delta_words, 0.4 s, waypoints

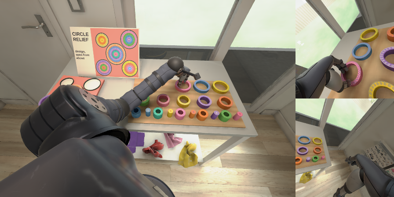R 405 261 143, 0 100 0, 76 0 66, 96, tips 15 -12 123, 21 106 124, 4 106 125, -13 107 122, -28 104 102. L 202 541 547, 4 100 6, -60 7 -79, 26, tips 15 -26 125, 24 -67 126, 6 -68 126, -10 -40 66, -21 -39 60. Base. Head 49 52. Camera 609, 0 79 62, 100 0 0

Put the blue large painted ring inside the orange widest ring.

R right 0 tipaway 0 L right 104 down 3 near 16 cw 9 open 1t500500500i500500500m500500500r500500500l501500499 B500500500
